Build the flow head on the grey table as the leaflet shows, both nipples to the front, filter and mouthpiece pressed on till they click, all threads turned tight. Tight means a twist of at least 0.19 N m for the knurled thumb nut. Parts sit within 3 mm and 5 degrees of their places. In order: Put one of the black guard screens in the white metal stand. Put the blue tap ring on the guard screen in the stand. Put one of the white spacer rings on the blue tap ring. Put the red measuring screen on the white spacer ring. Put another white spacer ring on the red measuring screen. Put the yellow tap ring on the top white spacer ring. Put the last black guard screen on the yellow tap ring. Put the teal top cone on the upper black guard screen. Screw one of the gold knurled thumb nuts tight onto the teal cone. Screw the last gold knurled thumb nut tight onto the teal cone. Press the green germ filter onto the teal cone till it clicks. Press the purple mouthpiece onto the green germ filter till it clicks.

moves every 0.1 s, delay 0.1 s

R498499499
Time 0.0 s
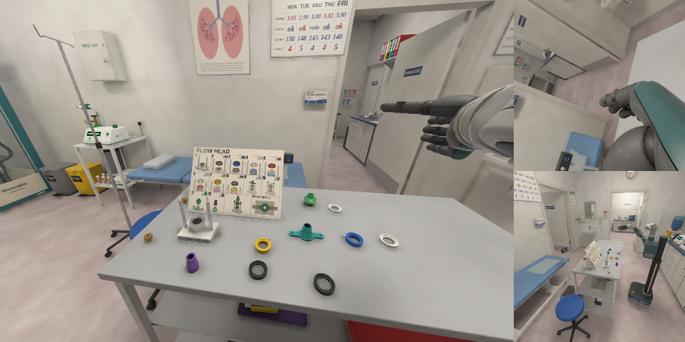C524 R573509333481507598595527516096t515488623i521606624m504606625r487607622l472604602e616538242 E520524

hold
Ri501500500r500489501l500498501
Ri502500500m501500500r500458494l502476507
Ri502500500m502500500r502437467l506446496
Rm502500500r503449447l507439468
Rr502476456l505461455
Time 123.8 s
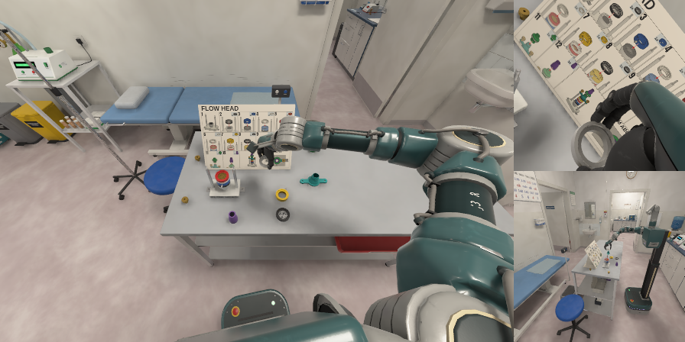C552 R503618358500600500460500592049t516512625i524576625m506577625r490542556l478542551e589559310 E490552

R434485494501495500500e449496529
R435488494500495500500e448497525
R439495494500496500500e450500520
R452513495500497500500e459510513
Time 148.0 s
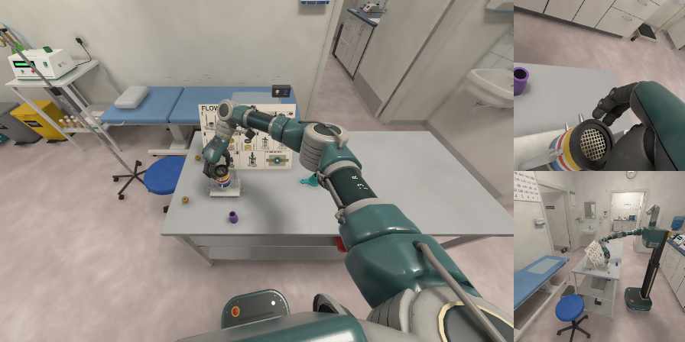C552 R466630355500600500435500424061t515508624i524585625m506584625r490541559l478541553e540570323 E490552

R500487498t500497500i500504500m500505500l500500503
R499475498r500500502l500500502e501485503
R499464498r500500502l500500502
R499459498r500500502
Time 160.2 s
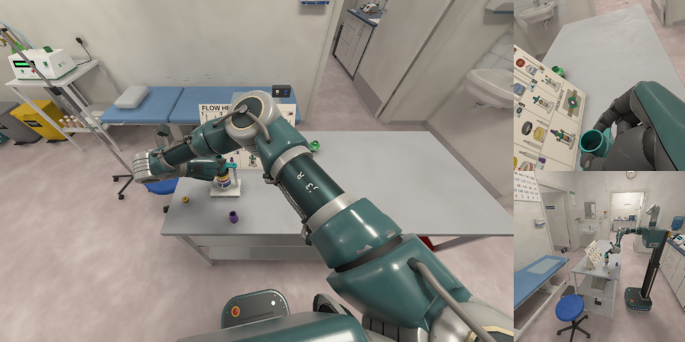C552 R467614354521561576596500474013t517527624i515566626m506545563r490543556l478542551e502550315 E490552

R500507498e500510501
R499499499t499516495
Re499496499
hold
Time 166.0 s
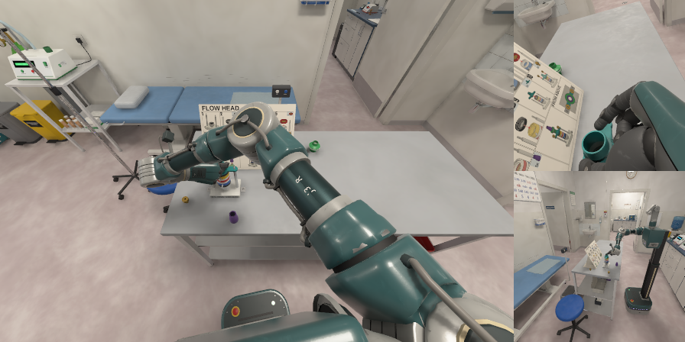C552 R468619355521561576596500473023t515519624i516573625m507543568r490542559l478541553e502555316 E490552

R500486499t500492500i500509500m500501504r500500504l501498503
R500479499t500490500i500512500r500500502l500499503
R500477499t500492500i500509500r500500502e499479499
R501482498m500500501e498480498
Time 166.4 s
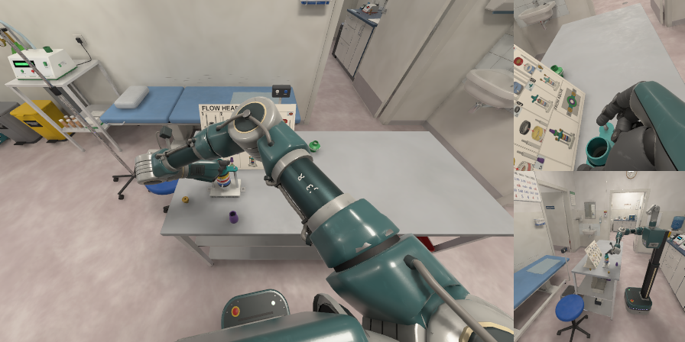C552 R467613355521561576596500473037t515511624i515583625m506544573r490541564l479539558e503549316 E490552

R500490498r500500501l500500501
hold
hold
hold
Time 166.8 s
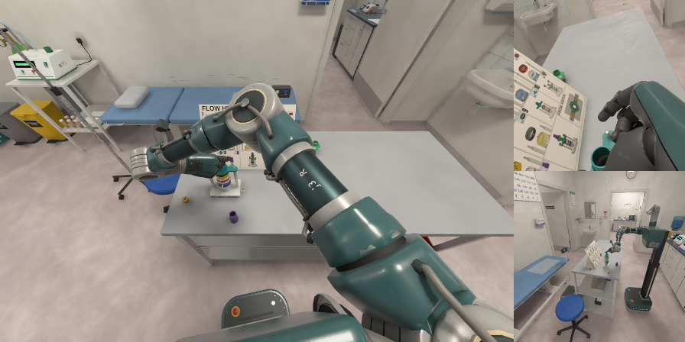C552 R467610355521561576596500473041t515508624i515585625m506544574r490541566l478539559e503547316 E490552

B500501500
B502506500
B505514500
B509523500
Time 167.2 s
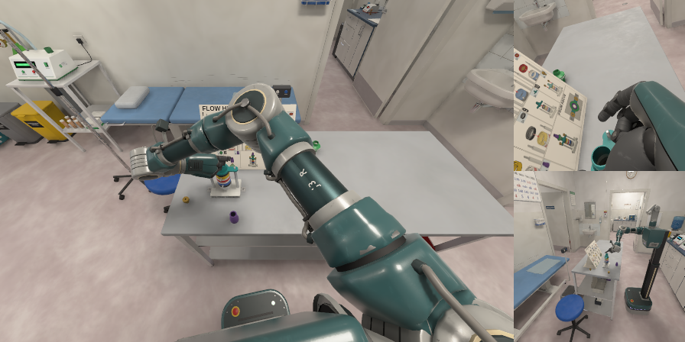C552 R467610355521561576596500473041t515508624i515585625m506544574r490541566l478539559e502547316 E490552

B512531500
B514538499
B516544499
B518549499
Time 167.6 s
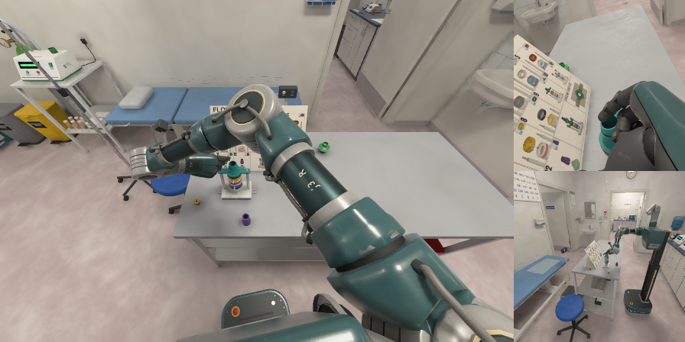C552 R467610355521561576596500473041t515508624i515585625m506544574r490541566l478539559e502547315 E490552

B520554500
B521558499
B522561499
B523563499
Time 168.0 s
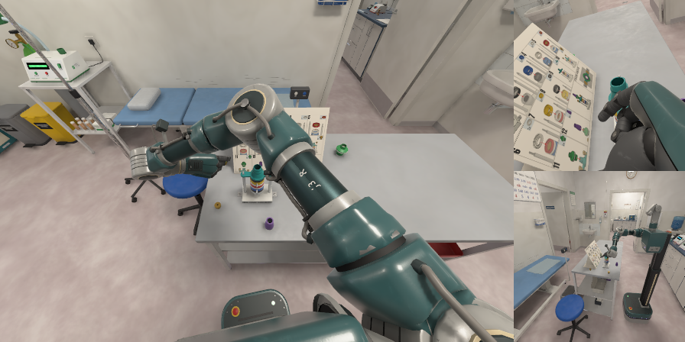C552 R467610355521561576596500473041t515508624i515585625m506544574r490541566l478539559e503547315 E490552

R500499499 B524565499
B524565499
B524564499
B523562500
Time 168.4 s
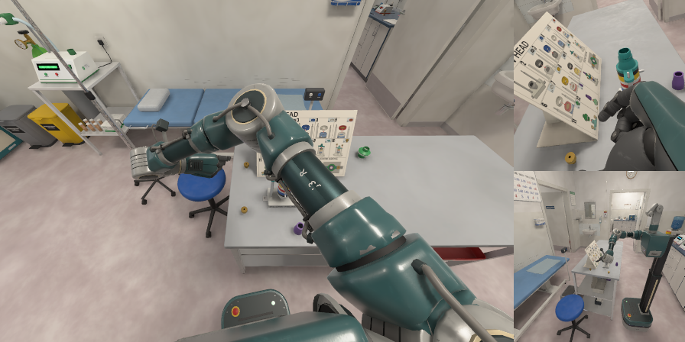C552 R468610355521561576596500473041t515508624i515585625m506544574r490541566l478539559e503547316 E490552

B522559499
B520555499
B518550499
B516544500
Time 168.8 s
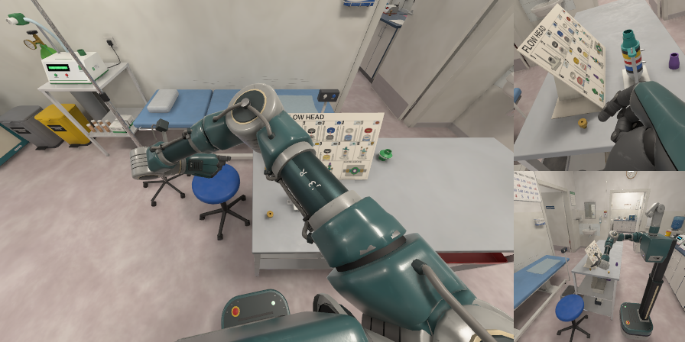C552 R468610354521561576596500473041t515508624i515585625m506544574r490541566l478539559e504547315 E490552

B514538499
B512531499
B509524499
B506516500
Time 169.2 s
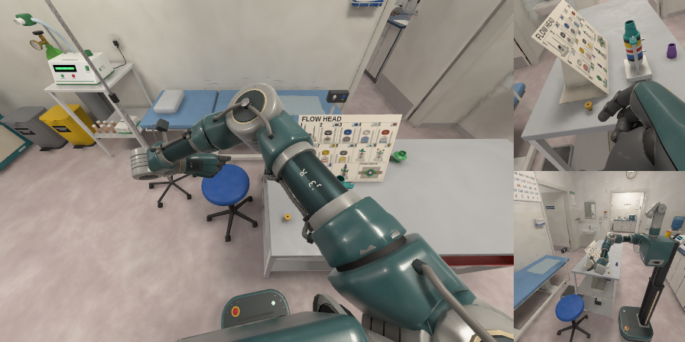C552 R468610354521561576596500473041t515508624i515585625m506544574r490541566l478539559e504547315 E490552

B503508500
hold
hold
hold
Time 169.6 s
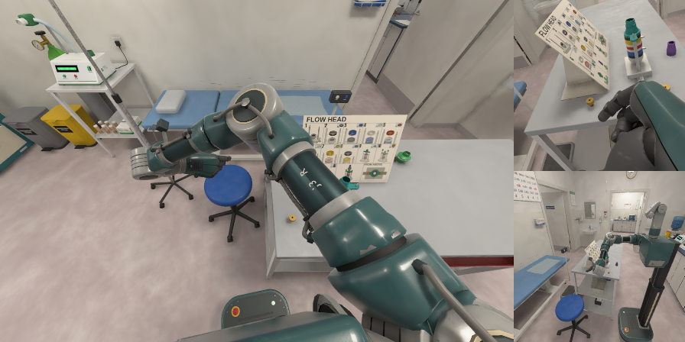C552 R468610355521561576596500473041t515508624i515585625m506544574r490541566l478539559e503547316 E490552

hold
hold
E496501
E477503
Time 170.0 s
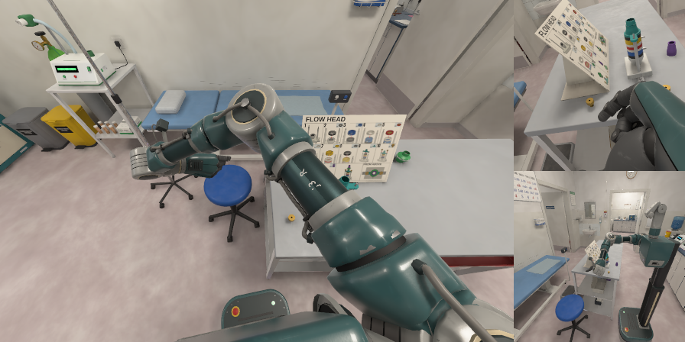C552 R467610355521561576596500473041t515508624i515585625m506544574r490541566l478539559e503547316 E490552

E446506
E412508
E388511
E381511
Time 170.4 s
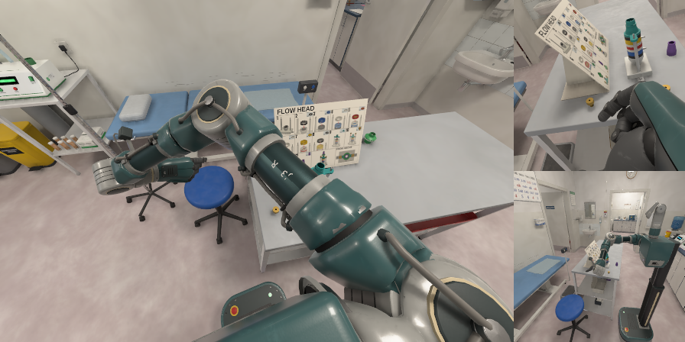C553 R434609340499561579600500502041t515508624i515585625m506544574r490541566l478539559e479546313 E473553

E394510
E424507
hold
hold
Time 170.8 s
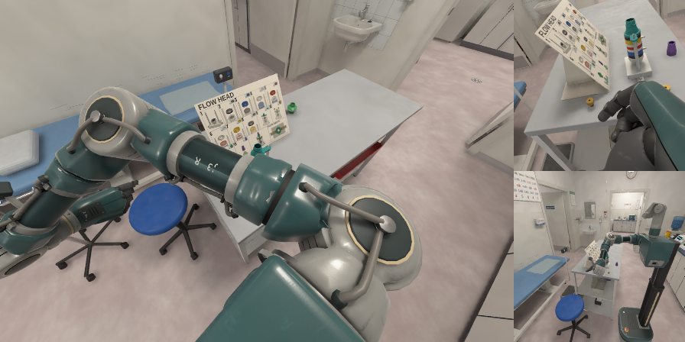C555 R399609309470561573592500538041t515508624i515585625m506544574r490541566l478539559e451546300 E452555

hold
hold
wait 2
R503500500499501500500
R512504502496506499500e502500505
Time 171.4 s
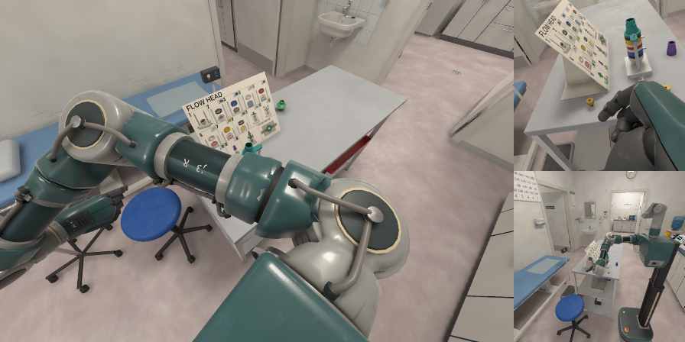C555 R397609307468561572592500540041t515508624i515585625m506544574r490541566l478539559e449546299 E451555

R523509505492511497500e505501512
R536514508488518496500e511502522
R546519511484523496500e518505533
R551521513481525497500e523508540
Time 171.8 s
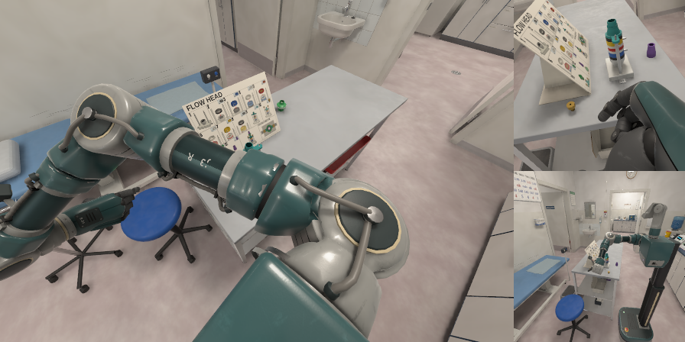C555 R409613309484571568598500522041t515508624i515585625m506544574r490541566l478539559e454546308 E451555

R553522513480526498500e529501542
R554522513480526500500e535500544
R554522513481527502500e543506547
R555523513481527503500e553511549
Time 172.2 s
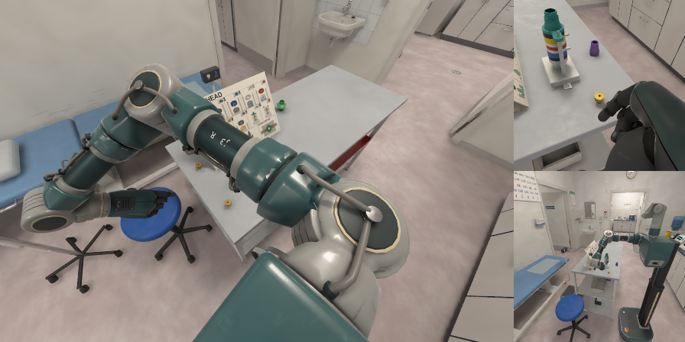C555 R431623314506588548599501486041t515508624i515585625m506544574r490541566l478539559e468547326 E451555

R556523513481526505500
R555523514482526507500
R555523513483526509500
R553525511484525510500
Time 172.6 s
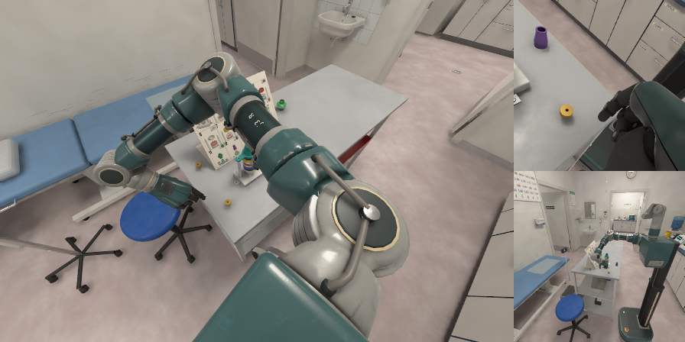C556 R453633318511597520587501451041t515508624i515585625m506544574r490541566l478539559e496552343 E451555

R548525510486523510500
R534523507490516507500
R519519503495509504500
R507513500498504502500
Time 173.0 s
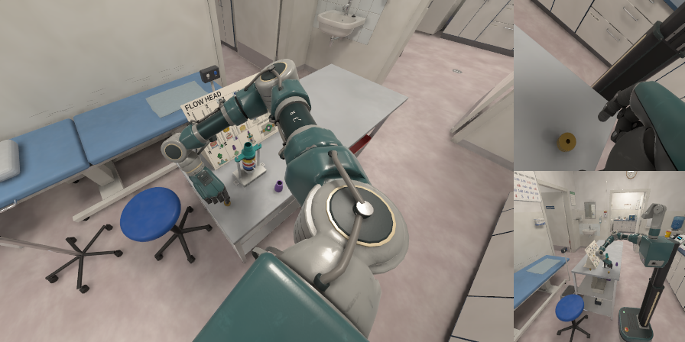C556 R469643321501600501570500429041t515508624i515585625m506544574r490541566l478539559e518558348 E451555

R503507499
hold
R502501499500500500500
R501500499
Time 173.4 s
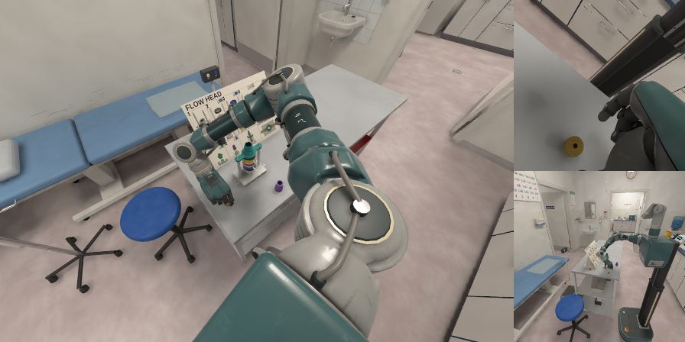C556 R471645322500600500568500427041t515508624i515585625m506544574r490541566l478539559e521559349 E451555

hold
R500500499t500503500i500497500
R501505499t500505500i500492500
R502512499t500505500i500495500
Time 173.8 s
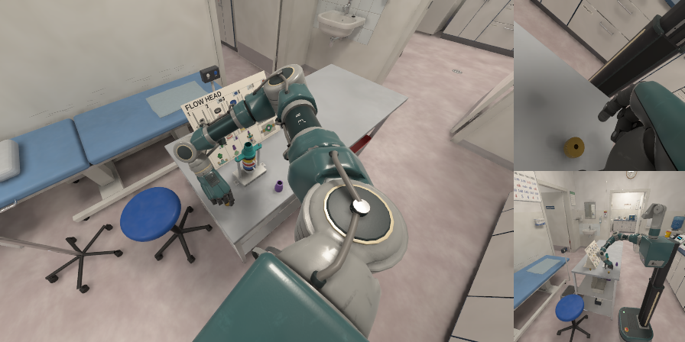C556 R471646322500600500568500427039t515510624i515584625m506544574r490541566l478539559e520560348 E451555

R502516499t500504500i500495500
R502518500t500503500i500496500
R501517499t500503500
R501516498t500504500
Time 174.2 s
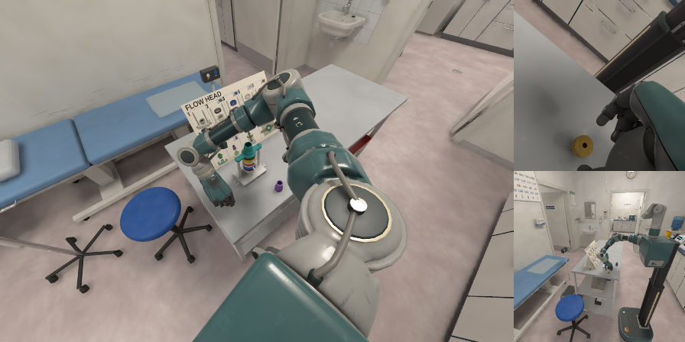C556 R472653322500600500568500427030t515514624i515577625m506544574r490541566l478539559e519563348 E451555

R500511499t500502500i500497500
R500507499t501508499i501491499m500500498r500500499l501501499e496501499
Rt500501500i500498500m499500500r500500501l501500500
Ri500503500
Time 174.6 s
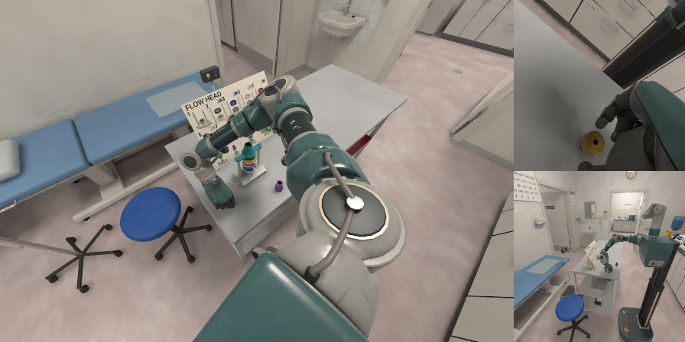C556 R472658322500600500568500427022t516520624i516571625m506544573r490541565l479539559e518565348 E451555

Rm500500501l500500501
hold
Rt500503500i500497500
R500500499t500509500i500490500
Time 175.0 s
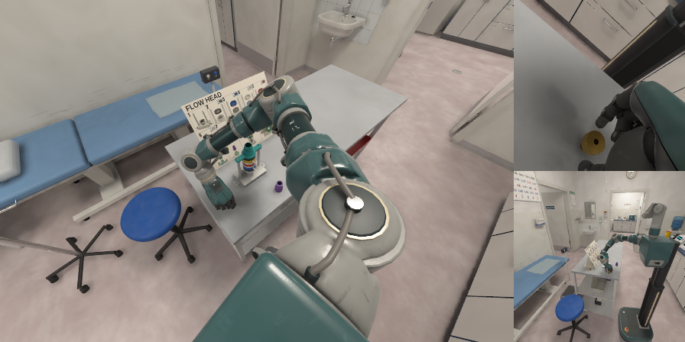C556 R472658322500600500568500427026t515518624i515575625m506544574r490541566l479539560e518565348 E451555

R500501499t500513500i500488500
Rt500512500i500489500
R500500498t500501499i500497499r500500499
Rt500505498i501493498m500500498r500500497l500500498
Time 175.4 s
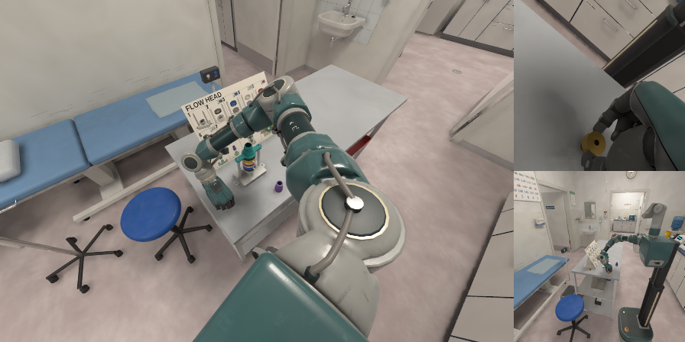C556 R472658322500600500568500427011t515528625i515566626m506544574r490541566l479539560e518565348 E451555

Rt501510497i502489496m500500497
R500497499i501490497m500500497r500500497l501500497
R500485499t501511497m500500497r500500497
R500470499m500500497l501501497
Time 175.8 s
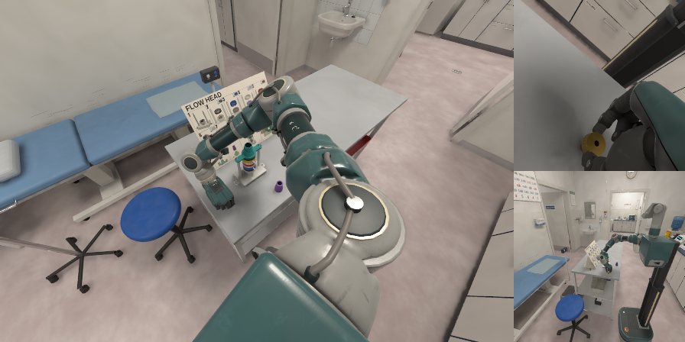C556 R472657322500600500568500427011t515528624i516564625m506544571r490541563l479539557e518565348 E451555

R501457499500501500500t501511497m500500497r500500497
R502451501500504500500m500500497r500500497l500500498e516477503
R506448507500514500500m500500497l500500498e527476502
R510450514500524500500m500500497r500501497l500500498e539478501
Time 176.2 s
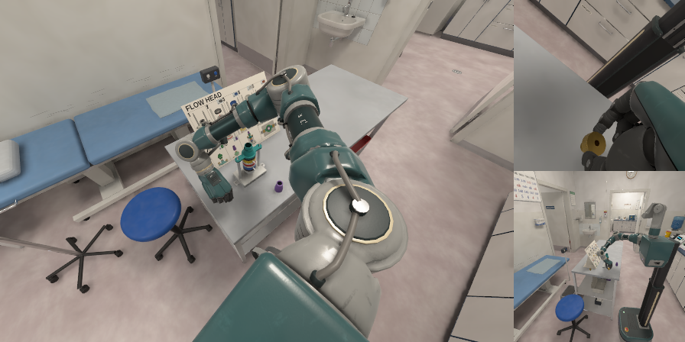C556 R472640323500600500565500424010t515528624i515564625m507544567r490541560l479540554e527556349 E451555

R514457519500531500500
R516466521500535499500m500500497l500501498
R516471523500537499500m500501498r499501498
R515474523500538500500
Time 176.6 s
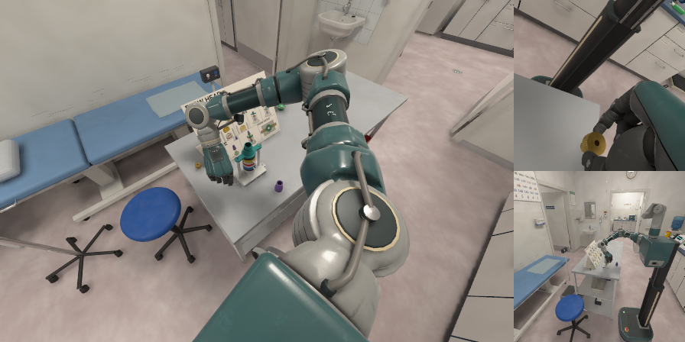C556 R478623331500600500525500403010t515528624i515564625m507544564r491542557l479541552e546550346 E451555

R515474523500538500500
R516474522500537500500e543497483
R516474522500537500500
R515475523500537500500
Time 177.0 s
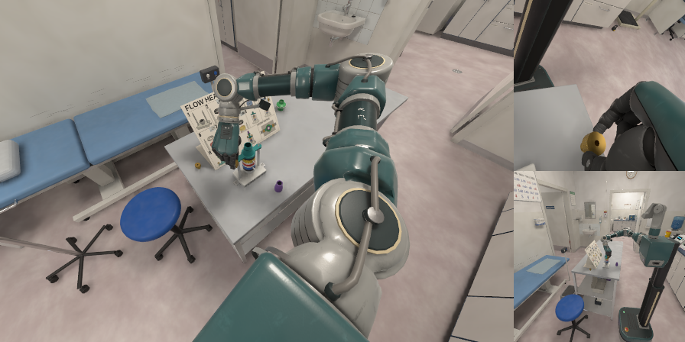C556 R484613341500600500472500404011t515528624i515564625m507545563r490542556l478541551e564550339 E451555

R515475523500538500500
R516474523500538500500
R516474522501537500500
R516474522500537500500
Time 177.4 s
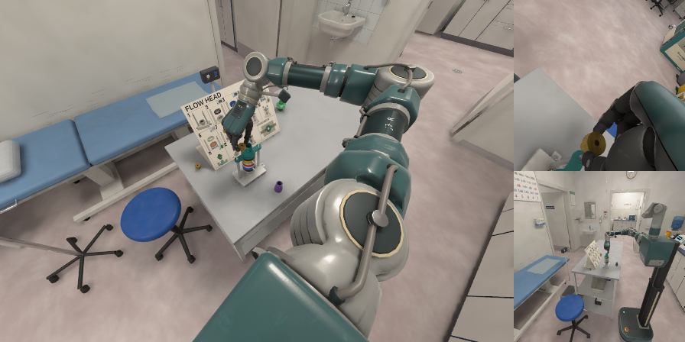C556 R491603351500600499426499433011t515528624i515564625m507545563r490542556l478541551e578552330 E451555

R515474522500537500500
R516475522500538499500e520509480
R516479522500538499500e517512482
R515487522500536500500e515509484
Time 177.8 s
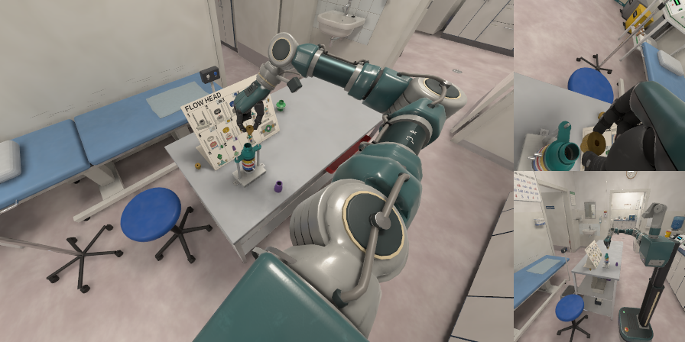C556 R497592361500600499402500480011t515528624i515564625m507545563r490542556l478541551e587556323 E451555

R512508517501529500500e512505486
R508529511501521500500e511503487
R504542505500511500500e506503492
R501544501500504500500
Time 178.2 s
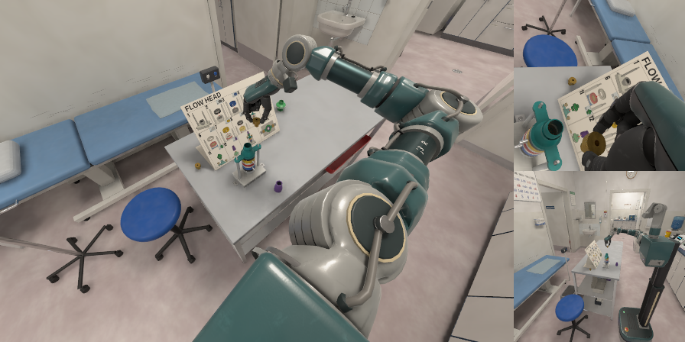C556 R502598368500600500402500517011t515528624i515564625m507545563r490542556l478541551e591557318 E451555

R500538499
R500529498
R500517498
R500509498t500509498m500500499r500501500l500501499
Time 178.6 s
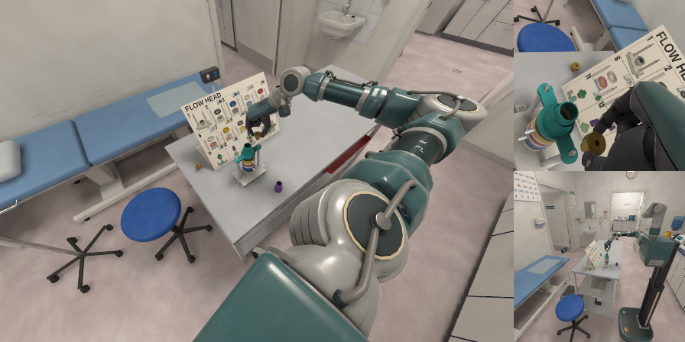C556 R502613368500600499402500519011t515528624i515564625m507545563r490542556l478541551e591557318 E451555

Rt500506499i501495499l500501500
Rt500504499i501497499m500500501r500500501l500500501
Rm500500503r500500502l501499502
Rm500499503r500499502
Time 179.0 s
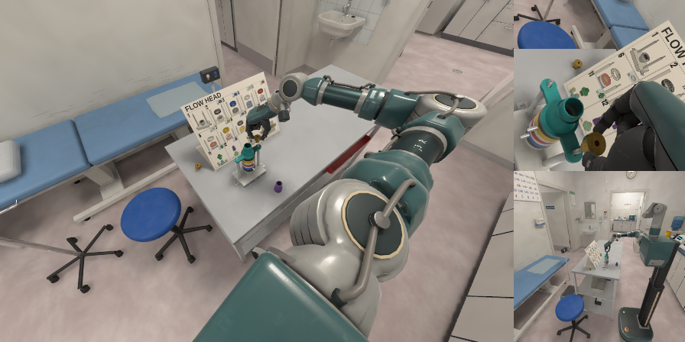C556 R502614368500600500402500519012t515528624i515565625m507545563r490542557l478542552e591557318 E451555

Rm500499503l501499502
hold
hold
R499499498
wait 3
R502501498
R504503498
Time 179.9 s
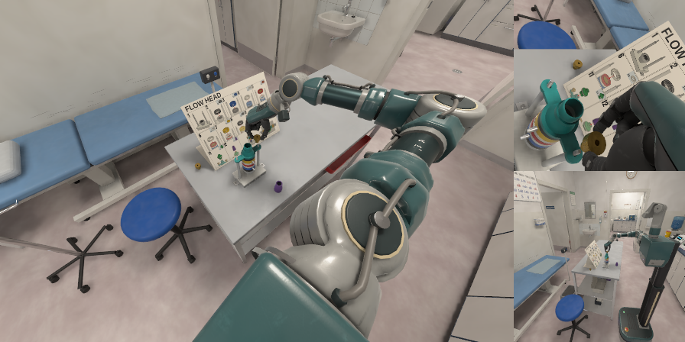C556 R502614368500600500402500519011t515528624i516565625m507544567r490542559l479540554e591557318 E451555

R503504498
R502504498
hold
Rt502504499r500500501
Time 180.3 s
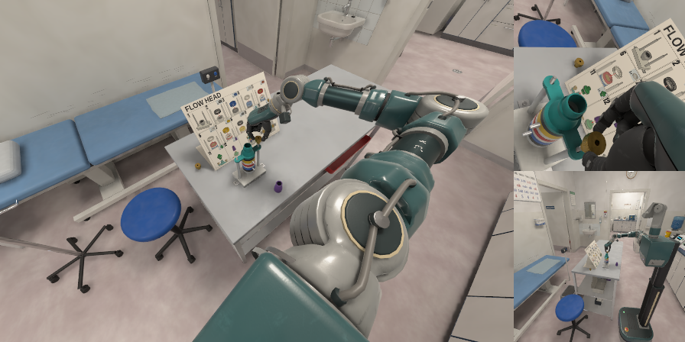C556 R503616368500600500402500519011t515528624i516565625m507544567r490542559l479540554e592557317 E451555

hold
hold
hold
hold
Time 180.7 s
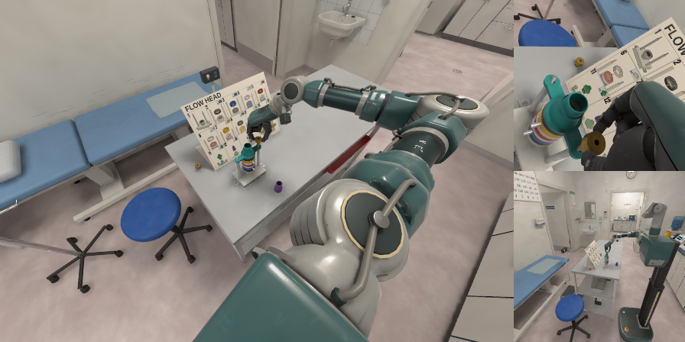C556 R503616368500600500402500519011t516528624i516565625m507544567r490542559l479540554e592557317 E451555

R499500499t500505499i500495499
R499501499r500500499
R500503499i500494499m500501499l500501499
R500505498
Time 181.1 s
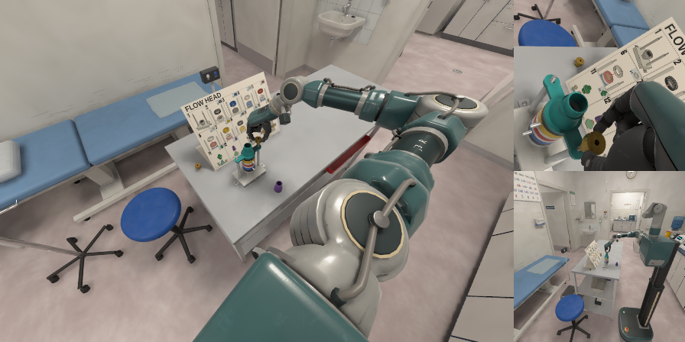C556 R503617368500600500402500519011t516528624i515565625m507544566r490542559l479540554e591557317 E451555

R500505498t500506499
R500505499m500500499r500501499
R500505499i501493499l500500499
R500505498t500507499
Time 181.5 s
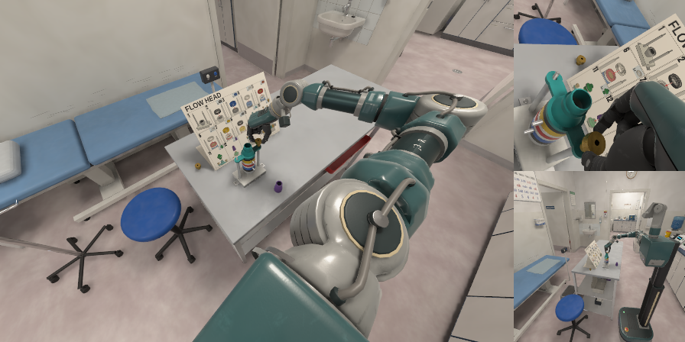C556 R503620368500600500402500519011t516528624i515565625m507544565r490542558l478541553e591557318 E451555

R500505498i501492498m500500499r500500499
R500498499t499509498i501492498
Rm500501499r499501498l500501499
Rm500501499
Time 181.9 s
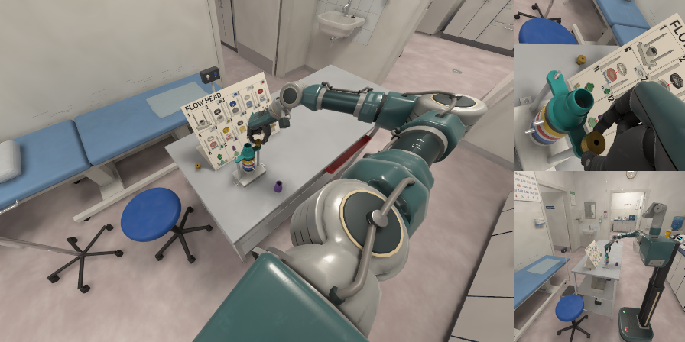C556 R503620368500600500402500519011t516528624i515565625m507545564r490543557l478541552e591557318 E451555

R500499499
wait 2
R500499499500508500500t500510497i502490497
R501500499500515500500t500511497i502489497
R501500499500519500500
